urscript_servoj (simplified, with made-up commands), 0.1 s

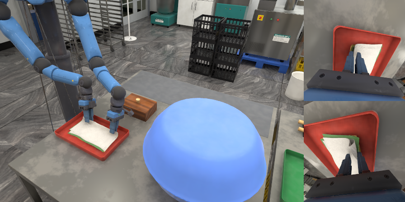R joints -50 31 59 -22 -78 7, 513 179 39, 40 -8 -91, -64 68 -34, 22. L joints 16 31 60 18 -82 -154, 648 306 40, 23 -25 -94, 64 -69 34, 10. Torso joints 770. Base. Camera 1522 273 846, -78 23 -58, 28 96 1
right: servoj([-0.8769, 0.5395, 1.0242, -0.3767, -1.3627, 0.1178])
right: rq_move(195)
left: servoj([0.2739, 0.5397, 1.0479, 0.3077, -1.4287, -2.6808])
left: rq_move(227)
set_torso([0.770])
set_base([0.000, 0.000, 0.0000])

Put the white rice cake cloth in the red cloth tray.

left: rq_move(188)
set_base([0.000, 0.000, -0.0002])
